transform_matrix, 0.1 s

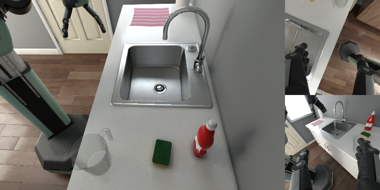R 500 -90 1248, -11 92 -36, 99 7 -12, 126, tips 0 -75 145, 23 74 147, 0 74 147, -23 74 147. L 354 368 1249, 27 -16 -95, -45 -89 2, 126, tips 0 76 145, 23 -74 147, 0 -74 147, -23 -74 147. Camera 987 149 1608, -49 38 -78, 66 75 -5
right matrix: 0.086 0.990 -0.110 0.500 0.374 0.071 0.925 -0.090 0.923 -0.121 -0.364 1.248; gripper: 0.126; thumb: 0.000 -0.075 0.145; index: 0.023 0.074 0.147; middle: 0.000 0.074 0.147; ring: -0.023 0.074 0.147
left matrix: 0.848 -0.454 0.274 0.354 -0.424 -0.891 -0.164 0.368 0.319 0.023 -0.948 1.249; gripper: 0.126; thumb: 0.000 0.076 0.145; index: 0.023 -0.074 0.147; middle: 0.000 -0.074 0.147; ring: -0.023 -0.074 0.147

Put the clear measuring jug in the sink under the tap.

right matrix: 0.086 0.990 -0.111 0.501 0.374 0.071 0.925 -0.088 0.923 -0.121 -0.365 1.248
left matrix: 0.936 -0.221 0.274 0.372 -0.151 -0.955 -0.254 0.375 0.318 0.196 -0.928 1.225
